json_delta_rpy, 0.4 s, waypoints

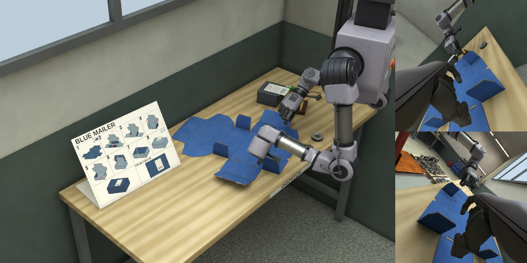R 313 -138 93, 21 26 -94, 10 95 29, 28, tips 15 17 109, 24 76 110, 5 44 74, -11 40 66, -27 37 60. L 313 138 92, 21 -26 -94, -10 95 -29, 28, tips 15 -17 108, 24 -76 109, 5 -44 75, -11 -40 67, -27 -37 59. Base. Camera -286 1792 1451, 39 -71 -58, -88 -48 -1

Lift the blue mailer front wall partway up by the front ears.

{"right": {"position": {"x": -7.8, "y": 11.6, "z": -8.4}, "rotation": {"roll": -0.5, "pitch": -1.4, "yaw": -0.7}, "thumb": {"thumb_x": 0.2, "thumb_y": 0.6, "thumb_z": -0.2}, "index": {"index_x": -0.1, "index_y": 0.6, "index_z": 0.1}, "middle": {"middle_x": 0.0, "middle_y": 0.3, "middle_z": 0.6}, "ring": {"ring_x": 0.0, "ring_y": 0.5, "ring_z": -0.3}, "little": {"little_x": -0.1, "little_y": -0.5, "little_z": -0.4}}, "left": {"position": {"x": -7.7, "y": -12.1, "z": -9.0}, "rotation": {"roll": 1.0, "pitch": -1.3, "yaw": 0.7}, "grip": 0.30, "thumb": {"thumb_x": 0.1, "thumb_y": -0.2, "thumb_z": -0.2}, "index": {"index_x": -0.2, "index_y": -0.4, "index_z": 0.0}, "middle": {"middle_x": 0.0, "middle_y": -0.5, "middle_z": -0.1}, "ring": {"ring_x": 0.0, "ring_y": 0.5, "ring_z": -0.2}, "little": {"little_x": 0.0, "little_y": 0.0, "little_z": 0.4}}}
